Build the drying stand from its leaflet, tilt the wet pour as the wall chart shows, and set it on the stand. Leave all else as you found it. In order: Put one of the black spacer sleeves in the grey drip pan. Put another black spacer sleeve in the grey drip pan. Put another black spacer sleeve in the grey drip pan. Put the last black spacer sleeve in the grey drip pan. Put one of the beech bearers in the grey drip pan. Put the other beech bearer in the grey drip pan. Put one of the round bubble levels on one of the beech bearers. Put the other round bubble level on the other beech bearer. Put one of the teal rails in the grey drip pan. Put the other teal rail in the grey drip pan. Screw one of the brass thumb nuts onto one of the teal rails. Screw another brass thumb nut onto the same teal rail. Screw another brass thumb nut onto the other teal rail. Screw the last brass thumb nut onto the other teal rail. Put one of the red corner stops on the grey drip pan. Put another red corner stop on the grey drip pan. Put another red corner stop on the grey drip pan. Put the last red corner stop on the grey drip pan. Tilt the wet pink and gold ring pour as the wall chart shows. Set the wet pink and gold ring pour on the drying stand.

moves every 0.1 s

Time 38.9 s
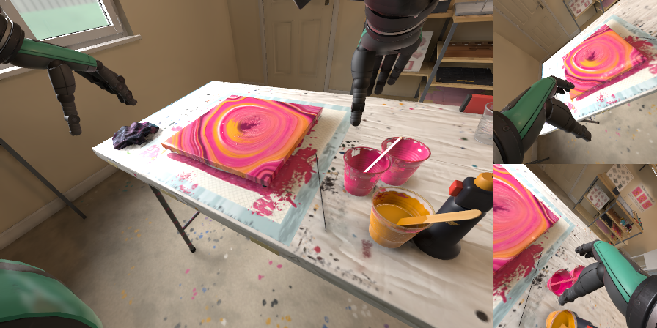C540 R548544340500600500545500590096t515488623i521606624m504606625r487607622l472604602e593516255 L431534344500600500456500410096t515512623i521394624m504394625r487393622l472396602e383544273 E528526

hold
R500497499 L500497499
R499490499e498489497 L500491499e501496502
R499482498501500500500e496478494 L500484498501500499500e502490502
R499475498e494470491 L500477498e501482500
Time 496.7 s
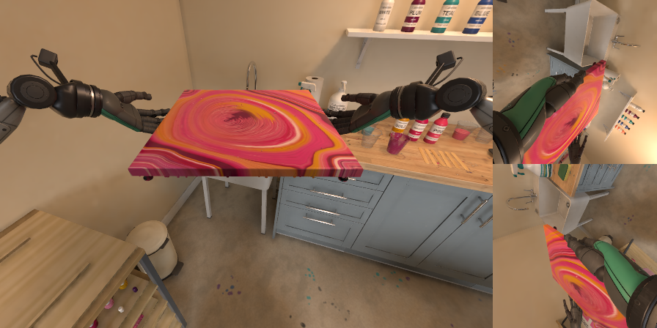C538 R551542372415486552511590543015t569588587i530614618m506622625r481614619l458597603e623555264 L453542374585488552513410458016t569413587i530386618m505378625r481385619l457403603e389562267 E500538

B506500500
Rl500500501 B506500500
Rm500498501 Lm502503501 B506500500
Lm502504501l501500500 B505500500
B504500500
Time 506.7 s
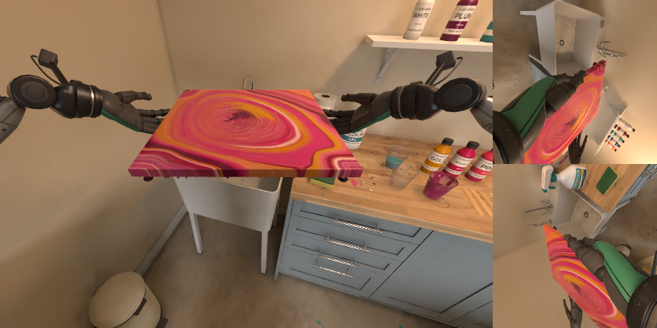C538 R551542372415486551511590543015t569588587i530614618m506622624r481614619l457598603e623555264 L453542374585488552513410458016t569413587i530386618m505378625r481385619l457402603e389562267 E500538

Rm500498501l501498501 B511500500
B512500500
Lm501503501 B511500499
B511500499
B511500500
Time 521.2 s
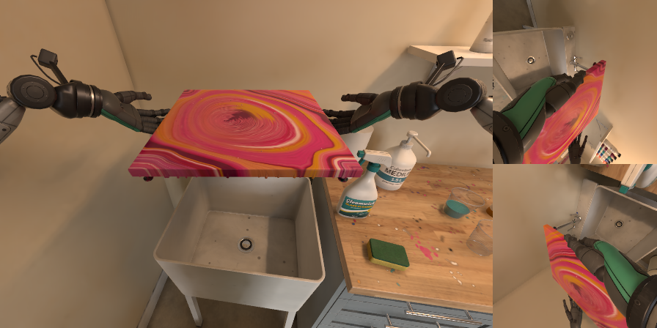C538 R551542372415486552511590543015t569588587i530614618m505622625r481614619l458597603e623554264 L453542374585488552513410458016t569413587i530386618m505378625r481385619l457403603e389562267 E500538

Rm501497501 B505505498
Ll501501500 B505504499
Rm501498501 B504503499
Lm501502500l501500500 B502503499
Lm500502500
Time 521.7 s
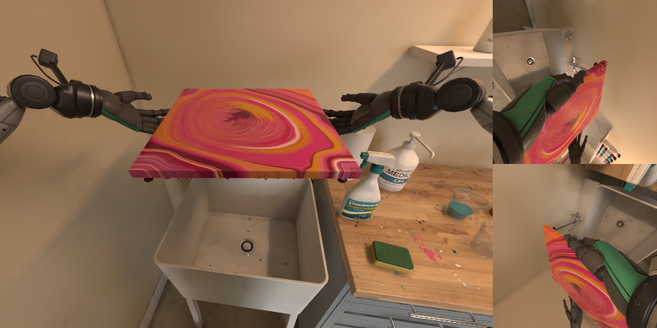C538 R551542372415486552511590543015t569588587i530614618m506622625r481614619l458597603e623554264 L453543374585488552513410458016t569413587i530386618m506379625r481385619l458403603e389562266 E500538

B501501500
Lm500502501
hold
Ll500501501
Rl500499501
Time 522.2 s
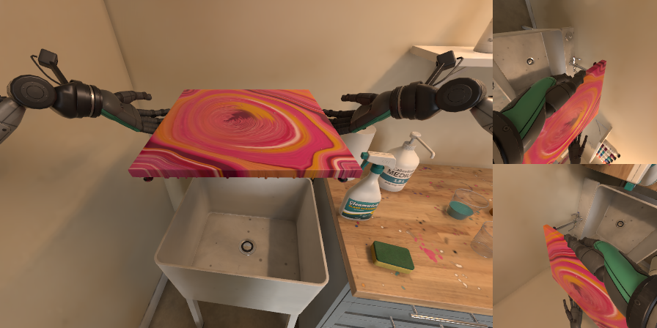C538 R551542372415486552511590543015t569588587i530614618m506622625r481614619l458597603e623555264 L453543374585488552513410458016t569413587i530386618m506378624r481385619l458402603e389562267 E500538

hold
Ll500502501
Rm500498500
Lm500502502
hold
Ll501502500
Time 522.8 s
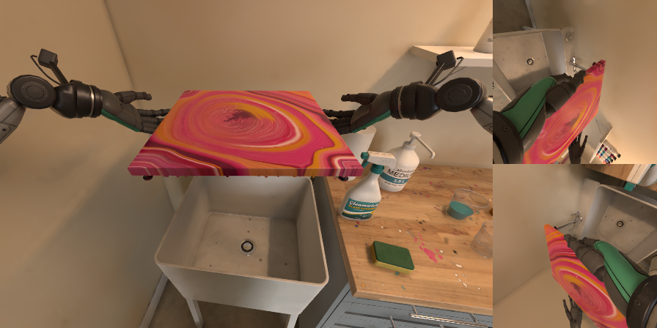C538 R551542372415486551511590543015t569588587i530614618m505622624r481614619l457597603e623554264 L453543374585488552513410458016t569413587i530386618m505377625r481385619l457403603e389562267 E500538

Lm501503501
Rl501499501
R500499499m501498502 L500499499
R501500501 L501500500m501503501l499500500
R502501504500499500500l501499500 L502501503
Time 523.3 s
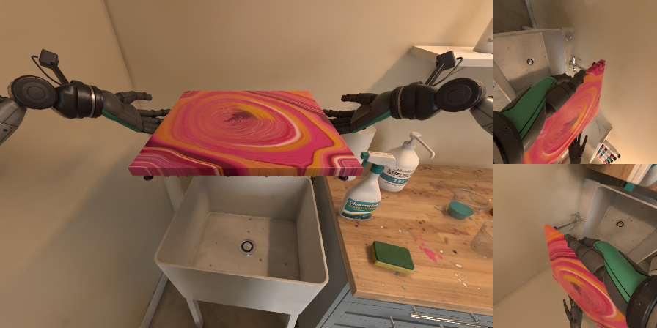C538 R551542373415486551511590543016t569588587i530614618m506622625r481614619l458598603e623555264 L453543374585488552513410458016t569413587i530386618m505377625r481385619l457403603e389562267 E500538

R502501505 Lm501504501
Rl500499500 L501500501
Ll501500500
hold
Rm500497500 Ll501500500
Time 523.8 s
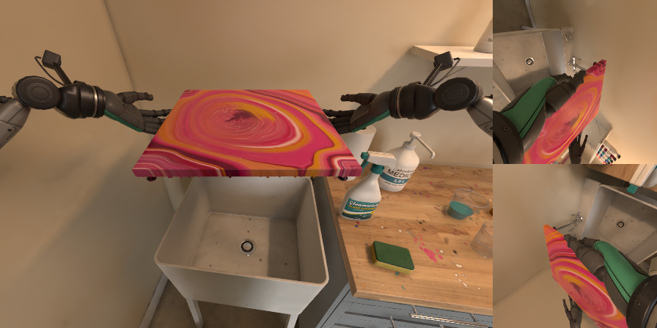C538 R552543374415486551511590543015t569588587i530614618m506622625r481614619l458598603e622555265 L454543375585488552513410458016t569413587i530386618m505378625r481385619l458403603e389563268 E500538

hold
Rm500498500l500498500
hold
Ll501500501
hold
Rm501499501l501500501 L500499499
R498497500501500499500 L498501501501499499500
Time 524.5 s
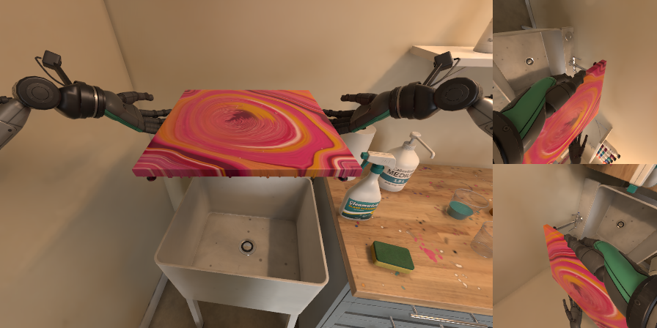C538 R552543374415486551511590543015t569588587i530614618m505622625r481614619l457597603e622555265 L454543375585488552513410458016t569413587i530386618m506378625r481385619l458402603e389563268 E500538

R497495502503500497500 L497504503503499497500m501502502l500502501
R497491505505500495500 L497508506505500495500
R497488508506500493500 L498512509507500493500
R496486510508500491500 L499517512509500491500m501503501
R494484510510500490500 L499521514510500489500l500501500
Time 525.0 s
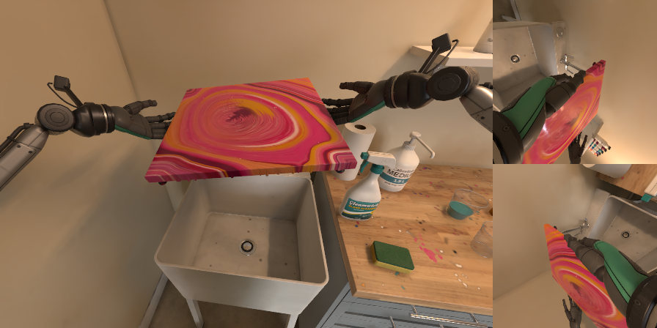C538 R550538378413491549521582553016t569588587i530614618m506622625r481614619l458598603e620555269 L453550380583472549503415447016t569413587i530386618m506378625r481385619l458403604e392569266 E500538

R493482508512501489500 L500523516512499488500
R492481506513501488500m500497501 L501524516513499487500
R491481502513500487500 L501524514513499486500
R490482497513500487500 L502523511512499487500l500501500
R489483492512500488500 L502521507512499488500
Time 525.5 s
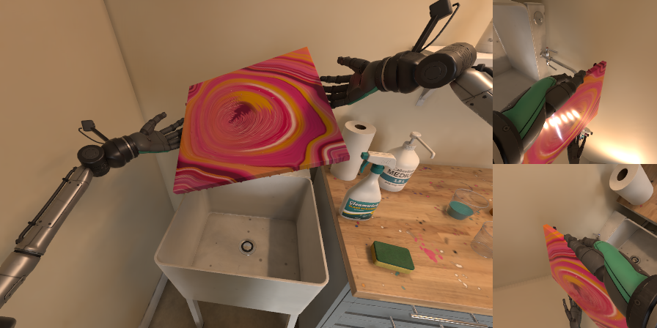C538 R545529379412499548537561570015t569588587i530614618m505621625r481614619l458597603e618553274 L453562387573445540485430430016t569413587i530386618m506379625r481385619l458403603e408587266 E500538

R490485490511500489500 L503519504511499489500m501503500
R491487490509500491500m501499501 L504516503509499490500m501502500
R492491491507500492500 L503512502508499492500
R494494493505500495500 L502507502506499494500
R497496495504500497500m501500500 L502504501503500496500
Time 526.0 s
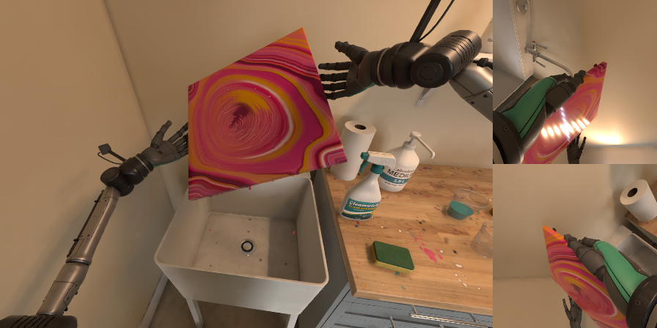C538 R541525376413504548545546577015t569588587i530614618m505621626r481614619l457597603e618552274 L454569388564430532477443421015t569413587i530386618m506379625r481385619l457403603e426596268 E500538

R498497497 L502500500502500498500m501500500
R499498498l501498500
Rm501500500
Lm500500501
Ll501501501
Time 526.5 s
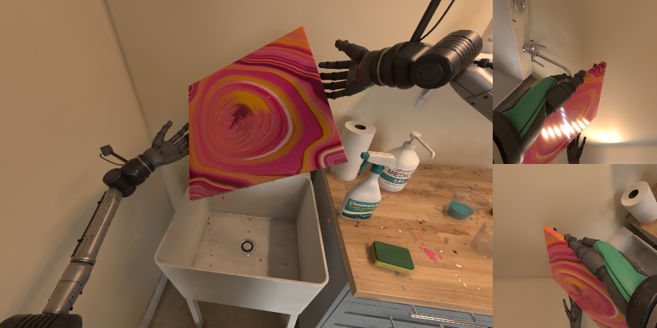C538 R541525375413504548545545577015t569588587i530614618m505622625r481614619l458597603e618552274 L454570388563429531476445420016t569413587i530386618m506378625r481385619l457403603e427596269 E500538

Rl500500501
Rm501499500 Lm500501500
hold
Ll500502501
Rl501499501
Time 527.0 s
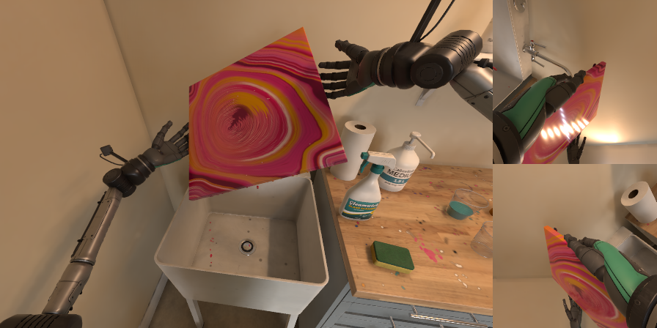C538 R541525375413505548545545577015t569588587i530614618m505622625r481614619l457598603e618552274 L454570388563429531476445420016t569413587i530386618m506378625r481385619l457402603e427596268 E500538

hold
hold
Rl501498500
hold
hold
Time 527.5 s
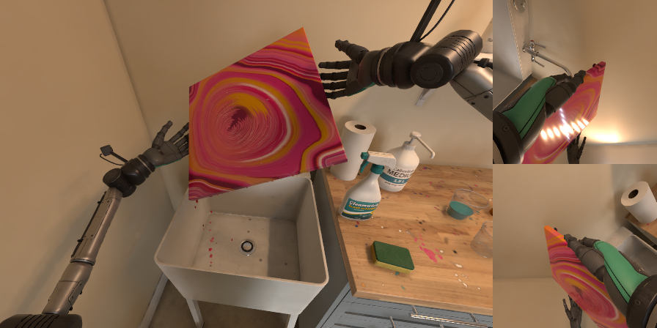C538 R541525375413505548545545577015t569588587i530614618m505622625r481614619l458597603e618552274 L454570388563429531476445420016t569413587i530386618m506378625r481385619l457403603e427596268 E500538

Lm500501500
hold
hold
Rl501500500 Ll501502501
Lm500500501
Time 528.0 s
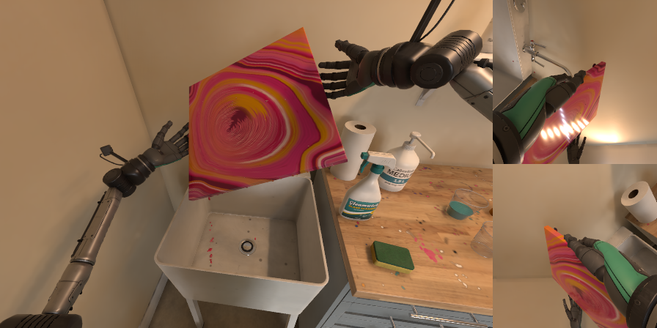C538 R541525375413504548545545577015t569588587i530614618m505622625r481614619l458597603e618552274 L454570388563429531476445420016t569413587i530386618m506378625r481385619l457403603e427596268 E500538

hold
Rm502499500 Ll501501501
Rl500499501
hold
Rm501498501
